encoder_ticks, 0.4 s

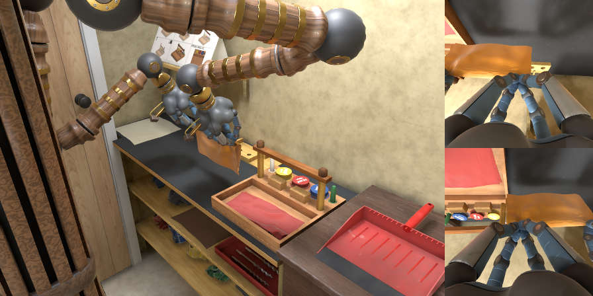R joints 27 78 -124 131 27 -84 72, 514 -7 1004, 52 8 -85, 57 71 41, 2, tips 0 -10 180, 12 -3 180, 2 12 184, -9 4 180. L joints -4 -16 -3 138 1 -91 -38, 518 180 1003, 52 -9 -85, -59 69 -43, 2, tips 0 11 177, 9 1 181, 2 -10 178, -10 -3 178. Torso joints 522. Base. Camera -171 -857 1531, 54 71 -46, 78 -63 -5
2350,2933,638,3534,2352,1097,2866,2,0,-10,180,12,-3,180,2,12,184,-9,4,180,2003,1871,2017,3619,2058,1016,1610,2,0,11,177,9,1,181,2,-10,178,-10,-3,178,522,0,0,2048

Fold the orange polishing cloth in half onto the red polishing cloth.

2441,2970,579,3580,2295,1138,2859,0,0,11,167,-19,0,160,0,-25,160,20,0,159,1955,1886,1938,3599,1972,1030,1703,0,0,-7,166,-24,0,156,0,17,159,19,0,158,522,0,0,2048
